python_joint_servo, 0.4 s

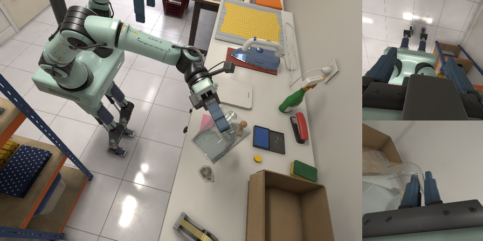R joints -6 31 0 72 -110 61 -138, 614 -381 345, 60 -78 -15, -31 -40 86, 13. L joints -60 27 -14 54 -12 110 42, 294 -48 406, 0 0 -100, 0 -100 0, 94. Torso joints 326. Camera 526 -671 769, -4 54 -84, 97 23 10
right.servo_j([-0.097, 0.541, -0.002, 1.257, -1.920, 1.065, -2.402])
right.gripper.move(0.013)
left.servo_j([-1.045, 0.467, -0.247, 0.948, -0.210, 1.923, 0.742])
left.gripper.move(0.094)
torso.move(0.326)

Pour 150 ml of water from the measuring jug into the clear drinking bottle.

right.servo_j([-0.105, 0.550, -0.002, 1.235, -1.912, 1.071, -2.438])
right.gripper.move(0.000)
left.servo_j([-1.046, 0.465, -0.247, 0.951, -0.211, 1.921, 0.742])
